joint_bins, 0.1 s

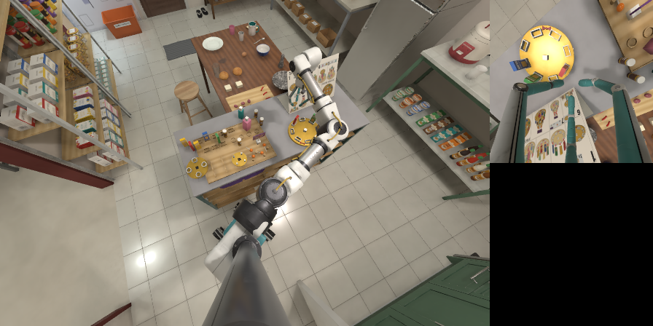R joints 95 101 -80 79 83 -105 -23, 252 -826 223, -5 -3 -100, 100 1 -5, 35, tips 0 -25 199, 21 12 199, -21 12 199. Torso joints 403. Base. Head -50 68. Camera 21 -58 1042, 24 -28 -93, -76 -65 0

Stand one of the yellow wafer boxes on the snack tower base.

126 119 129 131 130 129 144 51 128 128 128 128 128 128 128 128 128 128 128 128 128 128 128
